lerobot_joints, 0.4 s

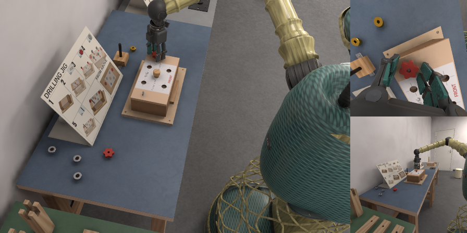R joints 143 66 29 109 -75 -75 167, 654 -487 130, 0 0 -100, -68 73 0, 54. Torso joints 589. Base. Camera 560 636 1115, -2 -61 -79, -99 -7 7
{"j1.pos": 143.1, "j2.pos": 65.6, "j3.pos": 29.0, "j4.pos": 108.7, "j5.pos": -74.5, "j6.pos": -74.5, "j7.pos": 167.1, "grip.pos": 48, "t1.pos": 589.2, "forward.pos": 0.0, "left.pos": 0.0, "turn_left.pos": 0.0}

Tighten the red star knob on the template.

{"j1.pos": 141.4, "j2.pos": 66.8, "j3.pos": 31.5, "j4.pos": 108.8, "j5.pos": -75.7, "j6.pos": -75.8, "j7.pos": 131.0, "grip.pos": 48, "t1.pos": 590.0, "forward.pos": 0.0, "left.pos": 0.0, "turn_left.pos": 0.0}
